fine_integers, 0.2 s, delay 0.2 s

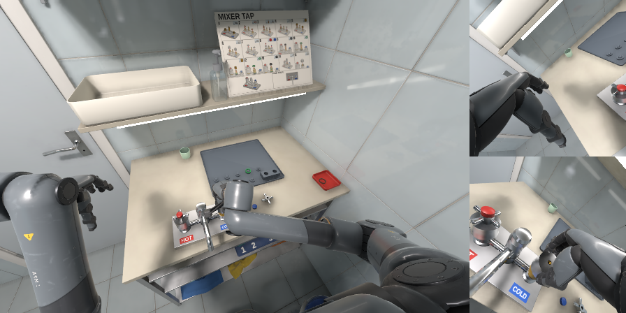R 483 -67 113, 2 1 -100, 99 15 2, 42, tips 17 16 124, 26 74 125, 6 74 124, -14 43 56. L 468 267 272, 0 0 -100, -100 0 0, 96, tips 17 13 122, 29 -106 123, 6 -107 125, -18 -107 121. Base. Camera 130 -22 681, 71 -19 -68, -26 -96 0
48328,-6737,11314,20386,23759,331,4178,1744,1608,12364,2603,7428,12462,560,7445,12436,-1358,4294,5596,46768,26664,27184,22194,-22195,9,9600,1687,1265,12195,2906,-10600,12348,560,-10692,12459,-1799,-10702,12099,0,0,0

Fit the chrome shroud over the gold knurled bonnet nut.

48161,-6932,11274,20386,23763,336,2720,2215,5527,11154,2407,5417,11975,560,5516,11811,-1342,4250,5634,46768,26673,27183,22194,-22194,9,9600,1687,1265,12195,2906,-10600,12348,560,-10692,12459,-1799,-10702,12099,0,0,-1
